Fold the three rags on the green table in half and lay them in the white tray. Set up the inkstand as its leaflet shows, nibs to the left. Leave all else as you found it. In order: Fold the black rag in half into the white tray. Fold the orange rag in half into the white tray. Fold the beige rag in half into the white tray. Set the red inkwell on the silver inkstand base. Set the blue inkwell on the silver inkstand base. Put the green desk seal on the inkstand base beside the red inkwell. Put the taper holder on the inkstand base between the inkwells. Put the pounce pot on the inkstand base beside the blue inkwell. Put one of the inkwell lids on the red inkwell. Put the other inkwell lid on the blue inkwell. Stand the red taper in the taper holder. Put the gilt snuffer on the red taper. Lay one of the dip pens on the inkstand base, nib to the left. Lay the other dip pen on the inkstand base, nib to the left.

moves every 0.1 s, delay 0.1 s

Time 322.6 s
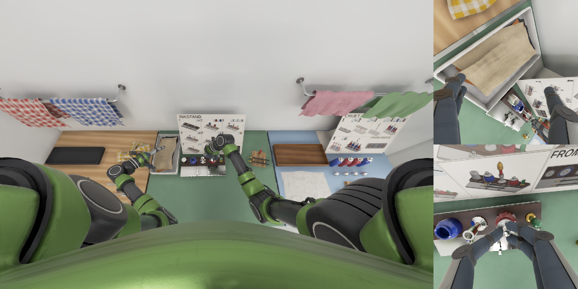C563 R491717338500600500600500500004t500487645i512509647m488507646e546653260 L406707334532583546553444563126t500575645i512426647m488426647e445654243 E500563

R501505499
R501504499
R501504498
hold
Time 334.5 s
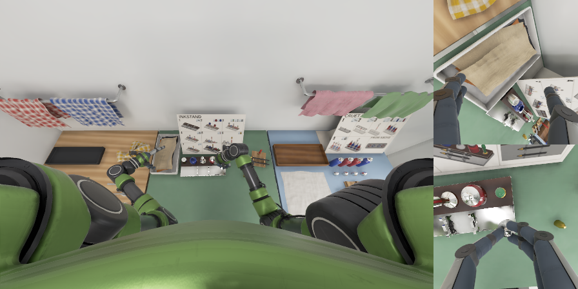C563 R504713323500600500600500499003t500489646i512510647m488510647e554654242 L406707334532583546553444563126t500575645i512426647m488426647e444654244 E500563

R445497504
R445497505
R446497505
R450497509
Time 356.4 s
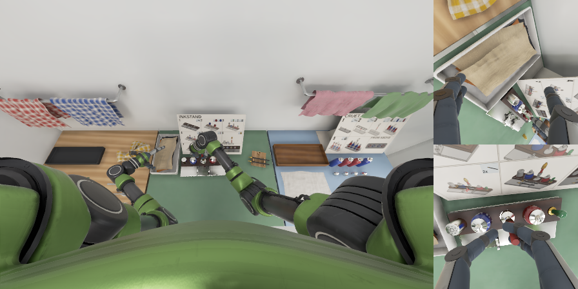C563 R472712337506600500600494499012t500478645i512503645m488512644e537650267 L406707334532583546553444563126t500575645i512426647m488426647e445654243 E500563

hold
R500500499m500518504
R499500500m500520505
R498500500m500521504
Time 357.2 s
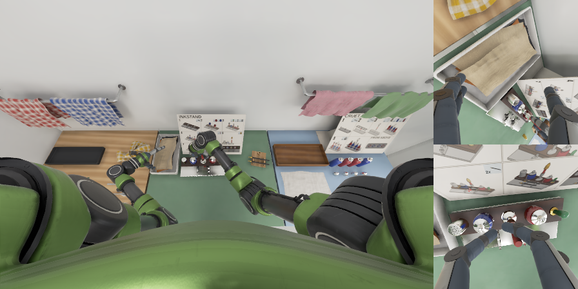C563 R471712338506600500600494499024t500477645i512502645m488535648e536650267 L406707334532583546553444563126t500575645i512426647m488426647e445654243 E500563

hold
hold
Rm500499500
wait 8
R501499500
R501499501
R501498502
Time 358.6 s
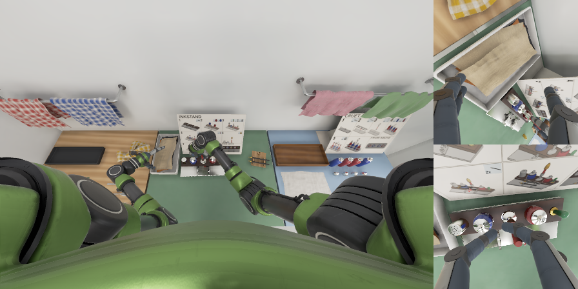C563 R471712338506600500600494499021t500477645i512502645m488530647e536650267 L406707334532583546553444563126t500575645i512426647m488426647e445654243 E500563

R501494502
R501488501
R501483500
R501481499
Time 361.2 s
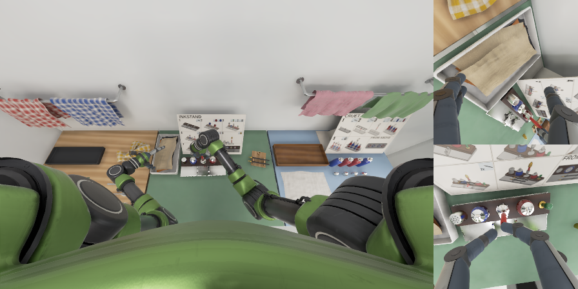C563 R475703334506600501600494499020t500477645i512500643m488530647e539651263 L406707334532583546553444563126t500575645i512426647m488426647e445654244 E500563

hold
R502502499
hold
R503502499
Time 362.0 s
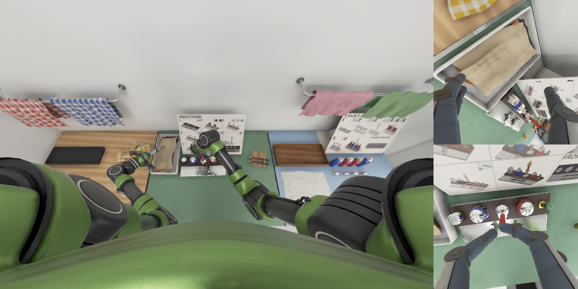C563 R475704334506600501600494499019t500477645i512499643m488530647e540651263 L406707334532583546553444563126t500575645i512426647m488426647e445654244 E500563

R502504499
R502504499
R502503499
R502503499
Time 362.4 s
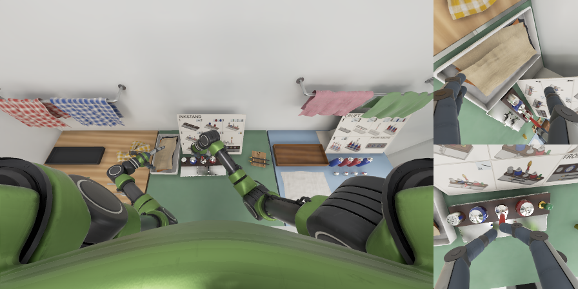C563 R476704334506600501600494499019t500477645i512498643m488530647e540651263 L406707334532583546553444563126t500575645i512426647m488426647e445654244 E500563

R502503499
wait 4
R502503499
hold
R502504498
R502504498
hold
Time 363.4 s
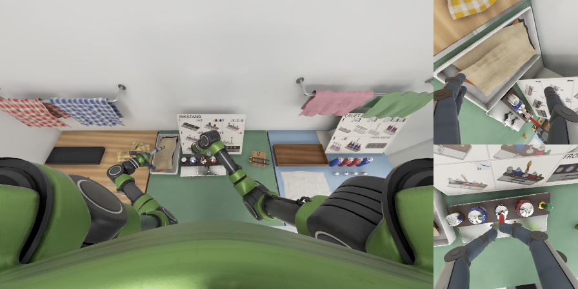C563 R476705334506600501600494499019t500477645i512498642m488530647e540651263 L406707334532583546553444563126t500575645i512426647m488426647e444654244 E500563

R502504499
R502505499
hold
hold
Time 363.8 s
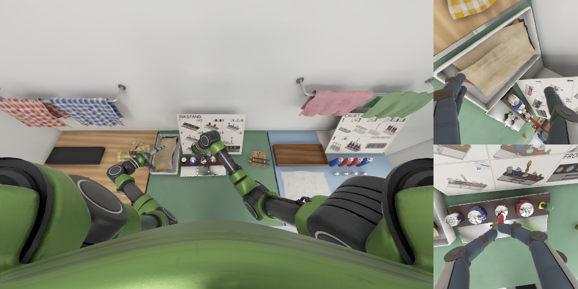C563 R476705334506600501600494499018t500477645i512496641m488530647e540651263 L406707334532583546553444563126t500575645i512426647m488426647e444654244 E500563

R501503498
R500502498
R499501498
R498499499
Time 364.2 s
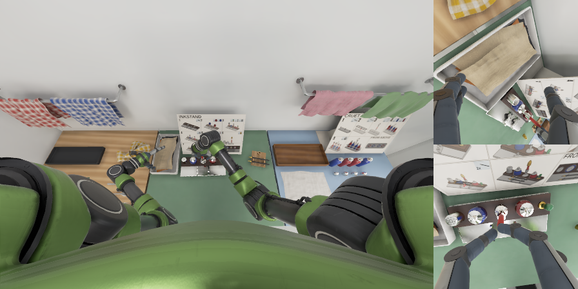C563 R476705334506600501600494499018t500477645i512496641m488530647e540651263 L406707334532583546553444563126t500575645i512426647m488426647e444654244 E500563

R498498499
R497496499
R498493499
R499490499
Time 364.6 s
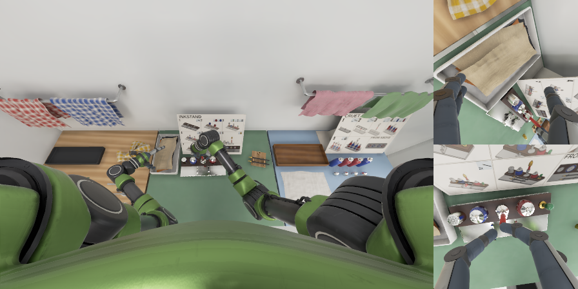C563 R475704334506600500600494499020t500477645i512500644m488530647e540651263 L406707334532583546553444563126t500575645i512426647m488426647e445654243 E500563

R500489499
R500491499
R501494499
hold
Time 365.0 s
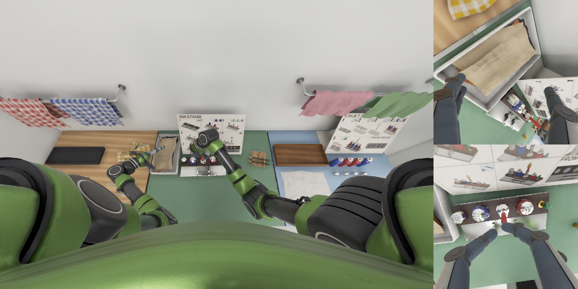C563 R475701334506600500600494499021t500477645i512502645m488530647e539651263 L406707334532583546553444563126t500575645i512426647m488426647e445654243 E500563

R501498499
hold
hold
R508500496t500496500i500523502m500495500
R516500492500500501500
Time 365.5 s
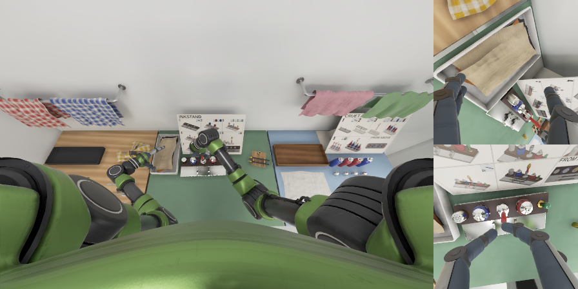C563 R475701334506600500600494499021t500477645i512502645m488529647e539651263 L406707334532583546553444563126t500575645i512426647m488426647e445654243 E500563

R528500487i500519501
R537500484500500502500
R544503482
R546507482
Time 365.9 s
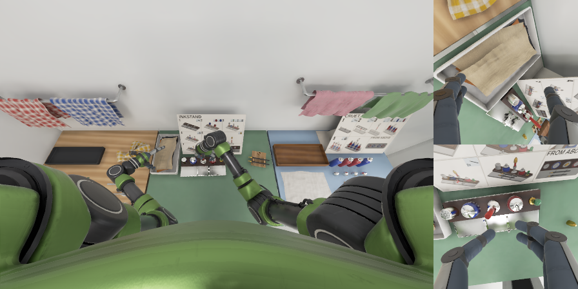C563 R484701330505600500600495499034t500474645i512524646m488525647e544653258 L406707334532583546553444563126t500575645i512426647m488426647e445654243 E500563

R547511483
R548514484500500500500
R549516485
R549517485
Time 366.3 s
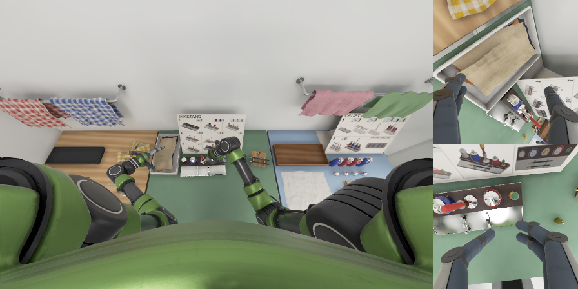C563 R500705324504600500600496499034t500473645i512525646m488525647e551654247 L406707334532583546553444563126t500575645i512426647m488426647e444654244 E500563

R549517485
R549517485
R549517486
R548517486
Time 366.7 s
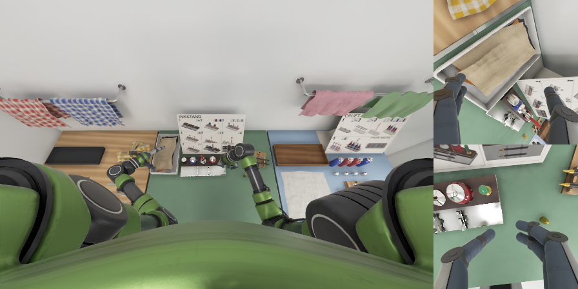C563 R516711320504600500600496499034t500473645i512525646m488525647e555654237 L406707334532583546553444563126t500575645i512426647m488426647e444654244 E500563

R545517487
R542517487
R538517489
R535517490
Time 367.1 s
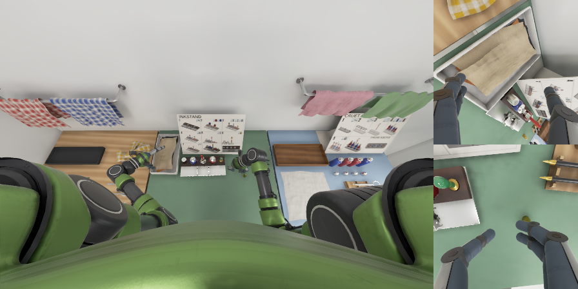C563 R532717315504600500600496499034t500473645i512525646m488525647e554653230 L406707334532583546553444563126t500575645i512426647m488426647e444654244 E500563

R531518492
R527519493
R519517495
R511514497
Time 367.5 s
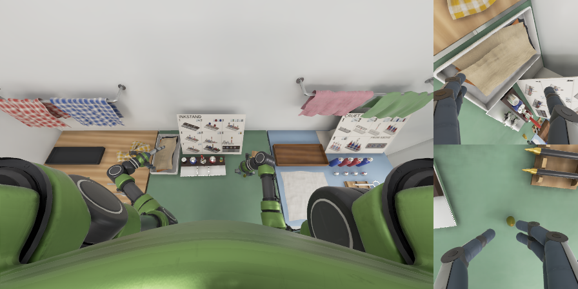C563 R542723313504600500600496499034t500473645i512525646m488525647e552653228 L406707334532583546553444563126t500575645i512426647m488426647e444654244 E500563

R505508499
hold
hold
hold
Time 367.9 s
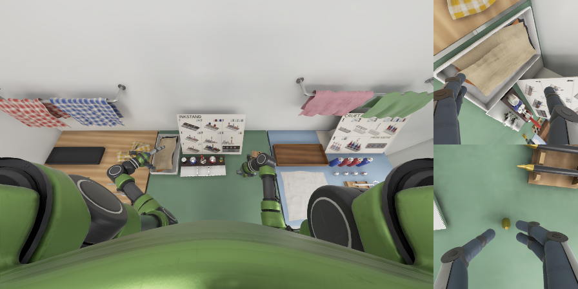C563 R544726313504600500600496499034t500473645i512525646m488525647e551653228 L406707334532583546553444563126t500575645i512426647m488426647e444654244 E500563

hold
hold
hold
R500500500
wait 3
R500502499
R500505499
R501509499
R501512499
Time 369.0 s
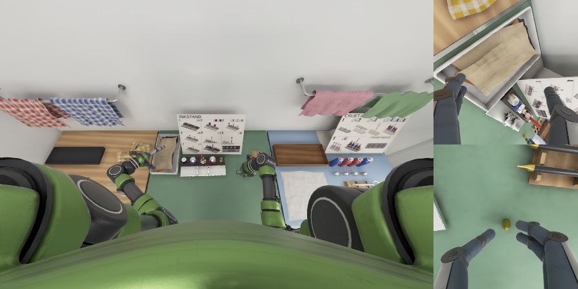C563 R544727313504600500600496499034t500473645i512525646m488525647e551653228 L406707334532583546553444563126t500575645i512426647m488426647e444654244 E500563

R501514499
R501514499
R501512499
R500509499
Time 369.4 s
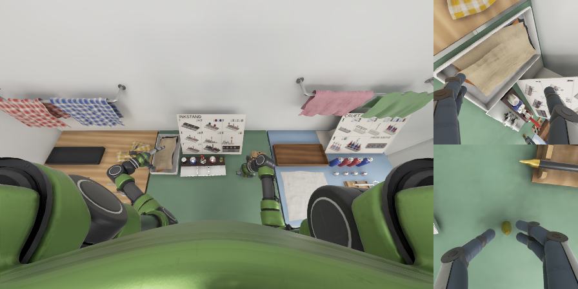C563 R544731313504600500600496499034t500473645i512525646m488525647e551653229 L406707334532583546553444563126t500575645i512426647m488426647e444654244 E500563

R500505499
hold
hold
hold
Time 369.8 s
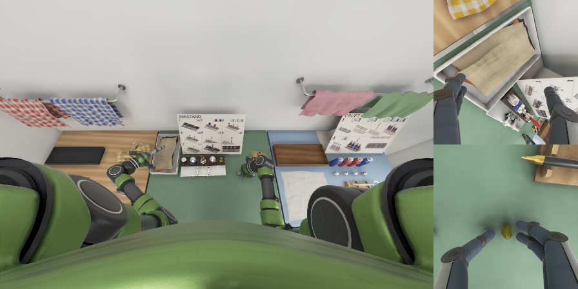C563 R544734313504600500600496499034t500473645i512525646m488525647e551653230 L406707334532583546553444563126t500575645i512426647m488426647e444654244 E500563

Rt500504500i500495500m500495500
hold
Rt500504500i500495500m500495500
Rt500504500i500495500m500495500
Rt500504500i500495500m500495500
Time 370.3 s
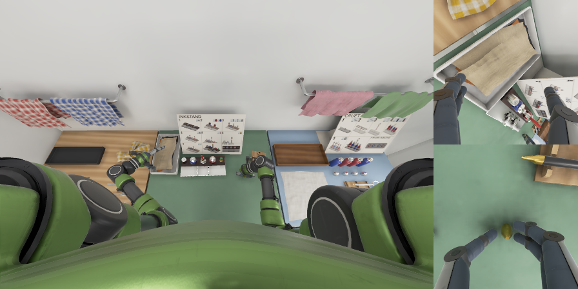C563 R544734313504600500600496499025t500478645i512520646m488520647e551653230 L406707334532583546553444563126t500575645i512426647m488426647e444654244 E500563

Rt500504500i500495500m500495500
Rt500504500i500495500m500495500
Rt500504500i500495500m500495500
Rt500504500i500495500m500495500
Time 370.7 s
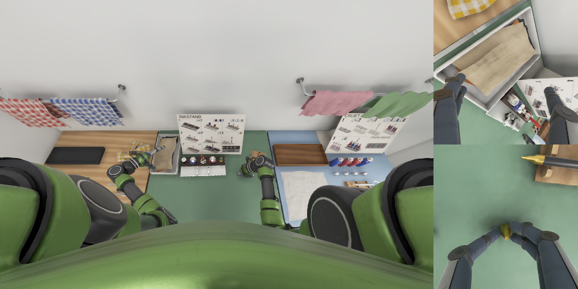C563 R544734313504600500600496499015t500482645i512514647m488514647e551653230 L406707334532583546553444563126t500575645i512426647m488426647e444654244 E500563

Rt500501500i500499500m500499500
Rt500503499i500497499m500498499
Rt500504498i500497498m500497498
Rt500505498i500496498m500496498
Rm500496499
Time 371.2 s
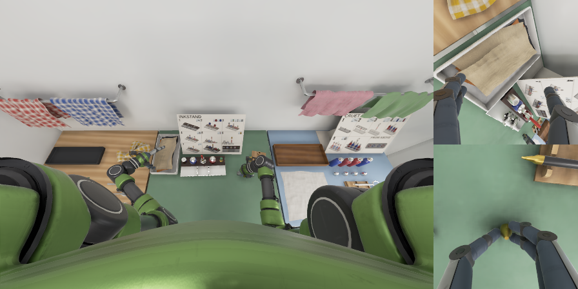C563 R544734313504600500600496499012t500483645i512513647m488513647e551653230 L406707334532583546553444563126t500575645i512426647m488426647e444654244 E500563

hold
hold
R500496499
R499491499
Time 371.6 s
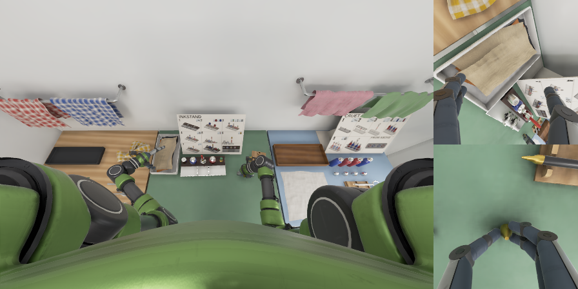C563 R544734313504600500600496499012t500484645i512513646m488512647e551653230 L406707334532583546553444563126t500575645i512426647m488426647e444654244 E500563

R494483500
R487477502
R477473505
R469472508
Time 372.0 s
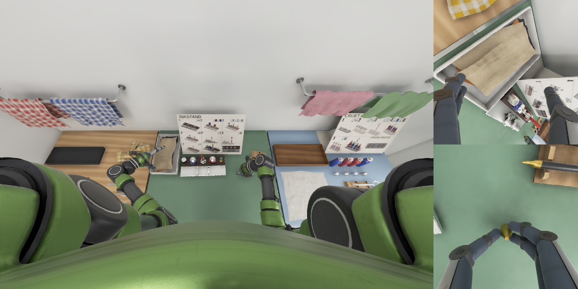C563 R542729313504600500600496499012t500484645i512513646m488512647e552653229 L406707334532583546553444563126t500575645i512426647m488426647e444654244 E500563

R465471509
R462471510
R460473510
R457475511
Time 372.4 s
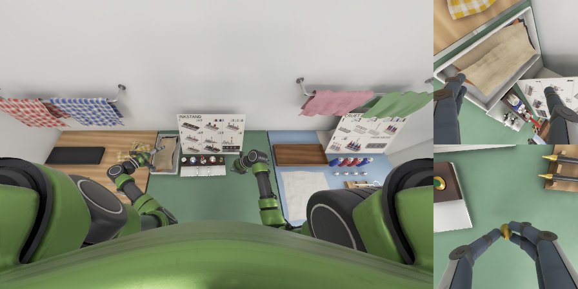C563 R531720316505600500600495499012t500484645i512513646m488512647e554653230 L406707334532583546553444563126t500575645i512426647m488426647e444654244 E500563

R455476513
R453477514
R452478515
R452478515
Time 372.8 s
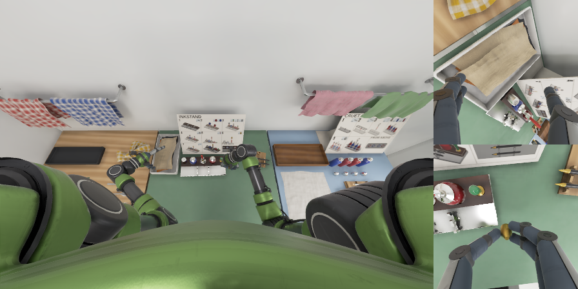C563 R516711321505600500600495499012t500484645i512513646m488512647e555654237 L406707334532583546553444563126t500575645i512426647m488426647e444654244 E500563

R452478514
R452478514
R453481514
R456484516
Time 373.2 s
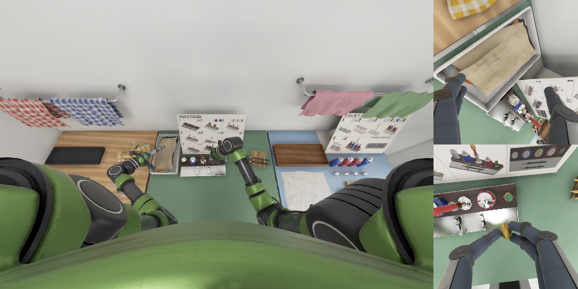C563 R499704326505600500600495499012t500484645i512513646m488512647e551654248 L406707334532583546553444563126t500575645i512426647m488426647e444654243 E500563

R459488516
R462491517
R465494516
R468496515
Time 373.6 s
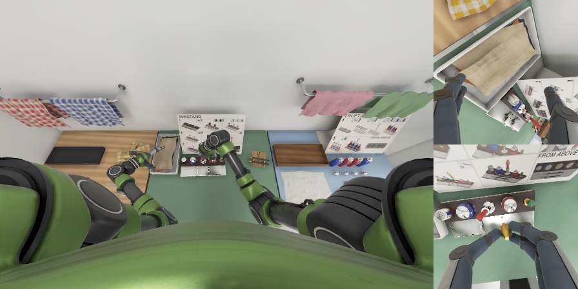C563 R485700332505600500600495499012t500484645i512513646m488512647e544653258 L406707334532583546553444563126t500575645i512426647m488426647e445654243 E500563

R475500511
R484504507
R493507503
R498507501
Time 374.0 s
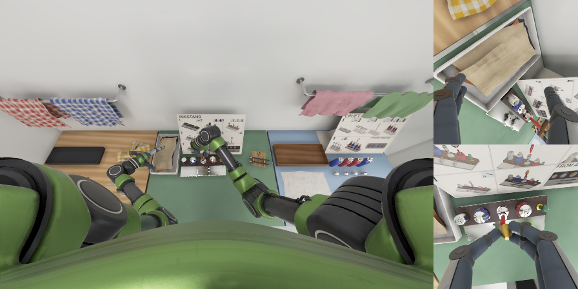C563 R475699336505600500600495499012t500484645i512513646m488512647e539651265 L406707334532583546553444563126t500575645i512426647m488426647e445654243 E500563

hold
hold
R501500499
hold
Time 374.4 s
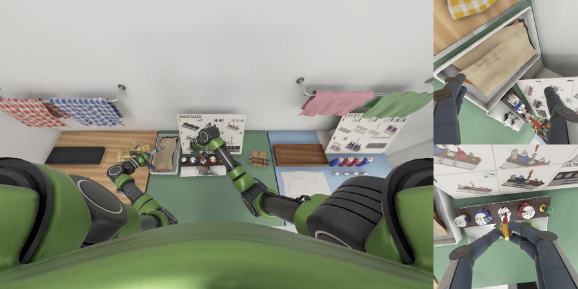C563 R474701337504600500600496499012t500484645i512513646m488512647e538650265 L406707334532583546553444563126t500575645i512426647m488426647e445654243 E500563

hold
R501500499
R501501499
R501502499
R501503498
R501504498
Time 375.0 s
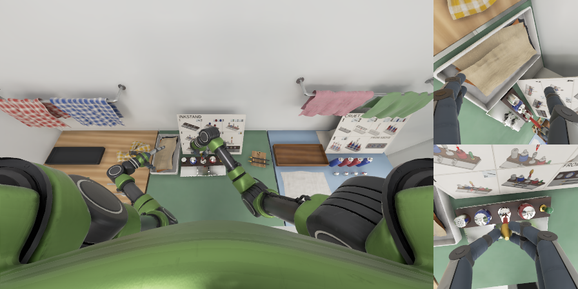C563 R474702337504600500600496499012t500484645i512513646m488512647e538651265 L406707334532583546553444563126t500575645i512426647m488426647e445654243 E500563

R501505499
R501506499
R501506499
R501506499
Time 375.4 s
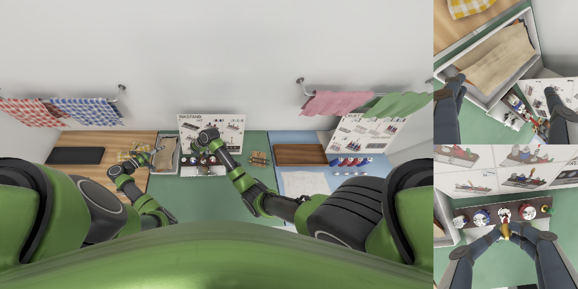C563 R474704337504600500600496499012t500484645i512513646m488512647e539651265 L406707334532583546553444563126t500575645i512426647m488426647e445654243 E500563

R501506499
R501505499
R501504499
hold
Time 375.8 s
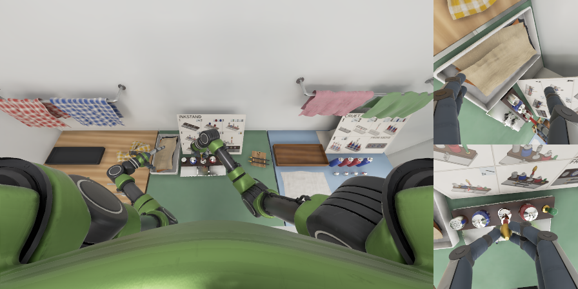C563 R474706337504600500600496499012t500484645i512513646m488512647e539651265 L406707334532583546553444563126t500575645i512426647m488426647e445654243 E500563

hold
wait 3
R501500499
R501501499
R501502499
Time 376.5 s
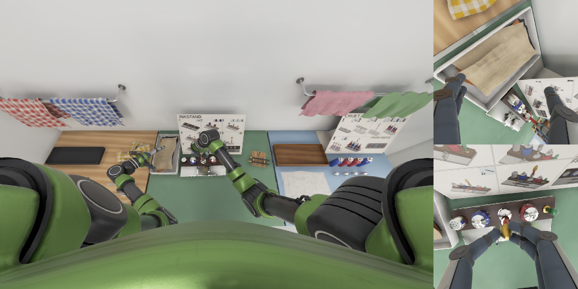C563 R474707337504600500600496499012t500484645i512513646m488512647e539651265 L406707334532583546553444563126t500575645i512426647m488426647e445654243 E500563

hold
R501502500
hold
Rt500504499i500497500m500495498
R501501499
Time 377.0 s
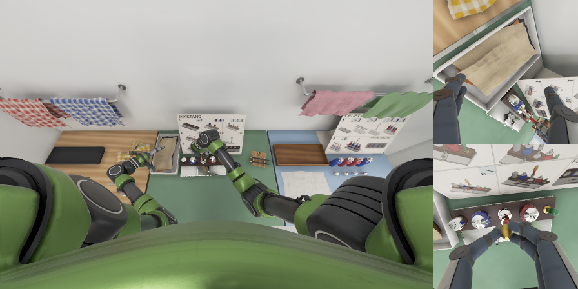C563 R474707337504600500600496499011t500484645i512513646m488512647e538651265 L406707334532583546553444563126t500575645i512426647m488426647e445654244 E500563

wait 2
Rt500503499i500498499m500497499
Rt500501500i500499500m500499500
Rt500499500i500501500m500501500
Rt500498500i500502500m500502500
R501500499t500497500i500504500m500503500
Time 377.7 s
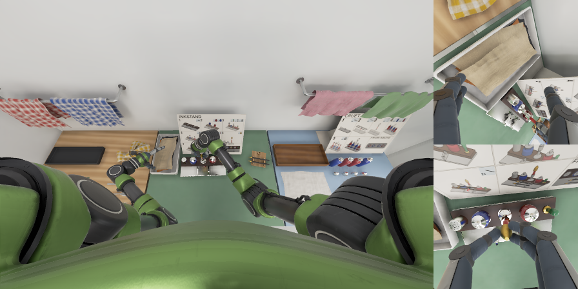C563 R474707337504600500600496499013t500483645i512513647m488512647e538651265 L406707334532583546553444563126t500575645i512426647m488426647e445654244 E500563

Rt500496500i500504500m500504500
hold
Rt500499500i500504500m500505500
hold
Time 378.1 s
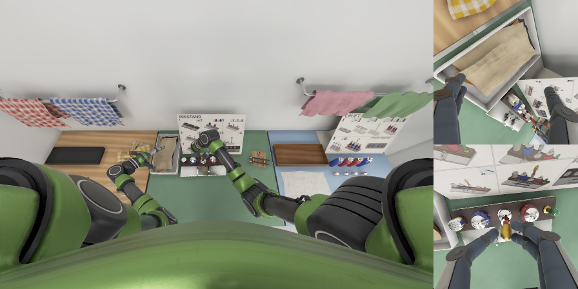C563 R474707337504600500600496499020t500479645i512517647m488516647e539651265 L406707334532583546553444563126t500575645i512426647m488426647e445654243 E500563

hold
hold
hold
R501494499e500495500 L501494499e500495500
R501486499e500487500 L501486499e500487500
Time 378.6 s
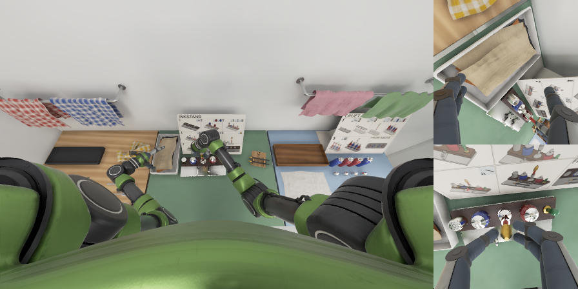C563 R474707337504600500600496499024t500479645i512520647m488520647e539651265 L406707334532583546553444563126t500575645i512426647m488426647e445654243 E500563

R501476499e500479500 L501476499e500479500
R501470499e500475500 L501470499e500475500
R501469499e500474500 L501469499e500474500
R501471499e500474500 L501471499e500474500
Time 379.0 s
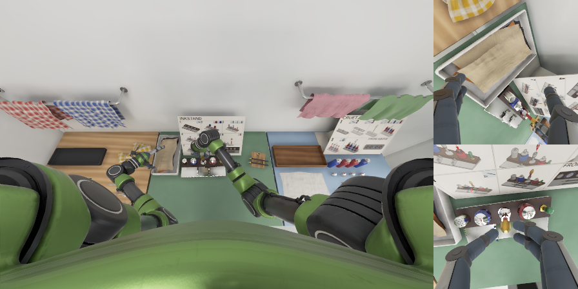C563 R474706337504600500600496499024t500479645i512520647m488520647e539651265 L406706334532583546553444563126t500575645i512426647m488426647e445654243 E500563

R501478499e500474500 L501477499e499474501
R500486499e500480500 L501485499e499480501
hold
hold
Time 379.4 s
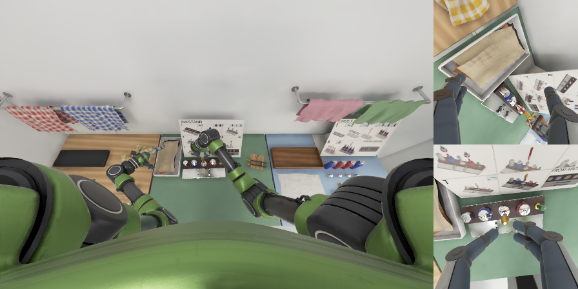C563 R474707337504600500600496499024t500479645i512520647m488520647e539651265 L406706334532583546553444563126t500575645i512426647m488426647e445654243 E500563

R501499499
hold
L501499499
R502500499t500503501i500496500m500496500
R509501496502497501500t500502499i500497499m500498499
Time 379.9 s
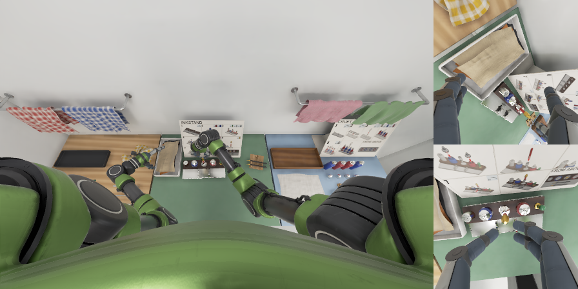C563 R474707337504600500600496499024t500479645i512520647m488520647e539651265 L406707334532583546553444563126t500575645i512426647m488426647e445654243 E500563

R518504492504494501500t500504499i500495499m500496499
R531507486507489502500t500501500i500498500m500499500
R542511482509485502500t500504499i500497499m500497499
R549514481509483501500
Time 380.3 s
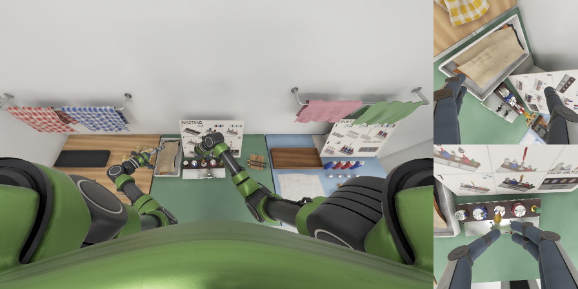C563 R481709334503600506600497507017t500482645i512516646m488517646e542652261 L406707334532583546553444563126t500575645i512426647m488426647e445654243 E500563

R552516484508481500500t500499500i500499500m500501500
R553517488506481498500t500501500i500498500m500499500
R553519493505480497500
R552520495504480496500
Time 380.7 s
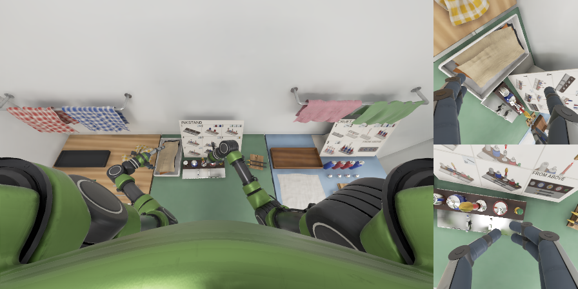C563 R498715330500599515596495529013t500484644i512514646m488515646e550654249 L406707334532583546553444563126t500575645i512426647m488426647e444654244 E500563

R552520496504479496500t500498501i500502501m500501501
R552520496503479496500i500503501
R553520496503479496500
R553520496503479495500
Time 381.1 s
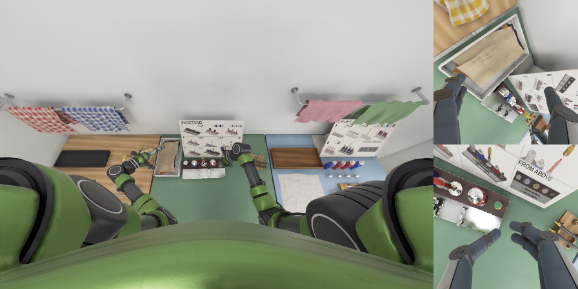C563 R516722329500598520586490551015t500483645i512515647m488516646e553654244 L406707334532583546553444563126t500575645i512426647m488426647e444654243 E500563

R553520496504479495500
R551519497503480495500
R550518499501480495500
R548515503499480494500
